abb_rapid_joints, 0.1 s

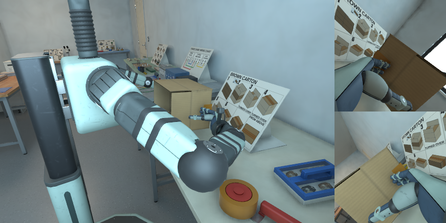R joints 35 72 122 110 7 -45 -27, 398 -137 973, -45 89 5, 89 45 -5, 81, tips 12 -11 103, 17 89 104, 3 87 105, -10 90 102. L joints 70 63 85 84 0 -74 -21, 436 188 974, -67 -74 4, -74 68 5, 81, tips 13 10 103, 17 -90 104, 4 -95 104, -11 -90 102. Torso joints 704. Base. Camera -39 -724 1282, 43 82 -38, 88 -48 -5
T_ROB_R: MoveAbsJ [34.8,71.7,121.9,110.2,6.6,-44.8,-26.6], vmax, fine, tool0;
T_ROB_R: g_MoveTo 80.6;
T_ROB_R: Set_thumb [12.5,-11.1,103.0];
T_ROB_R: Set_index [17.2,89.2,104.2];
T_ROB_R: Set_middle [3.4,86.9,105.3];
T_ROB_R: Set_ring [-9.6,90.0,101.8];
T_ROB_L: MoveAbsJ [70.1,62.6,85.4,83.8,0.3,-73.8,-20.8], vmax, fine, tool0;
T_ROB_L: g_MoveTo 80.6;
T_ROB_L: Set_thumb [12.9,10.4,103.1];
T_ROB_L: Set_index [17.4,-89.5,104.0];
T_ROB_L: Set_middle [4.4,-95.1,103.9];
T_ROB_L: Set_ring [-10.7,-90.3,102.2];
Set_torso [704.4];
Set_base [0.0,0.0,0.0];

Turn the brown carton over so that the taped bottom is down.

T_ROB_R: MoveAbsJ [34.0,71.5,121.8,111.8,5.6,-42.8,-17.3], vmax, fine, tool0;
T_ROB_R: Set_thumb [12.5,-11.3,103.1];
T_ROB_R: Set_index [18.2,89.2,104.1];
T_ROB_R: Set_middle [5.2,102.2,102.5];
T_ROB_R: Set_ring [-9.9,92.3,101.1];
T_ROB_L: MoveAbsJ [68.6,63.3,87.6,86.4,3.0,-71.5,-13.2], vmax, fine, tool0;
T_ROB_L: g_MoveTo 80.0;
T_ROB_L: Set_thumb [13.1,10.3,103.8];
T_ROB_L: Set_index [17.4,-89.6,104.3];
T_ROB_L: Set_middle [2.4,-102.1,102.9];
T_ROB_L: Set_ring [-10.9,-90.8,101.4];
